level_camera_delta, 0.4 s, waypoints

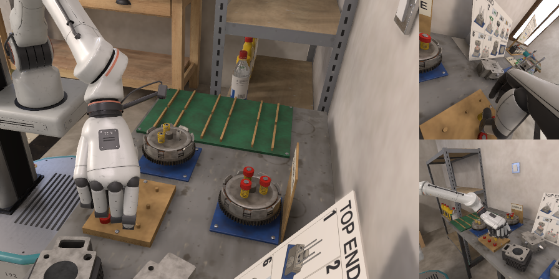R -132 531 516, 2 100 -5, 24 -6 -97, 16, tips 24 40 155, 24 93 157, 9 62 105, -14 57 94, -30 56 85. Camera 1374, 3 56 83, 100 -5 0

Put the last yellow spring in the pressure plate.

R497485513500510500499t500500500i500500500m500500499r500500500l500500500
